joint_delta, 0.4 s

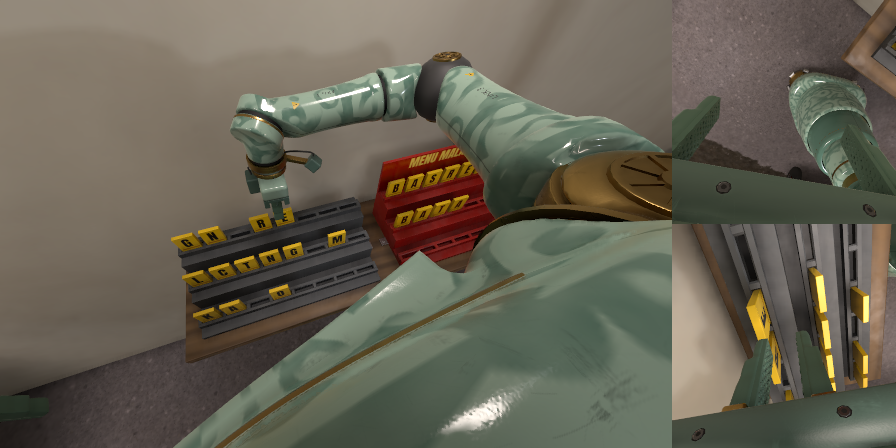R joints 82 38 -91 104 -129 96 -33, 442 -146 1016, 1 7 -100, -94 33 1, 23. L joints 113 79 -119 135 115 -97 84, 312 329 1069, 0 0 -100, 0 -100 0, 110. Torso joints 431. Base. Head -38 56. Camera 94 -44 1456, 44 -34 -83, -61 -79 0

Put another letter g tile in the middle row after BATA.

R513320509321512500499500 L500501500500500501499500 B500500500
